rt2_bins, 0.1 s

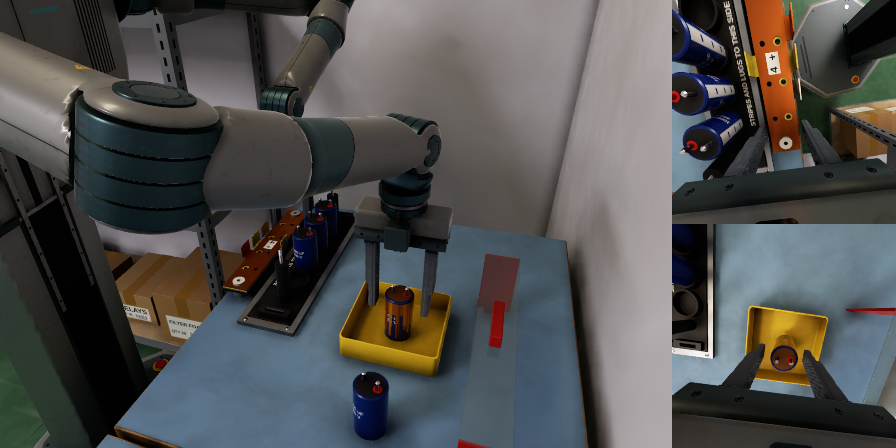R 651 -88 69, 0 0 -100, 99 -11 0, 70. L 385 197 22, 0 0 -100, -99 11 0, 64. Base. Camera 699 -665 557, -21 83 -52, 97 22 -3

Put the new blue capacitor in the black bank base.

0 128 125 144 128 129 126 116 128 128 128 128 128 128 128 128 128 128
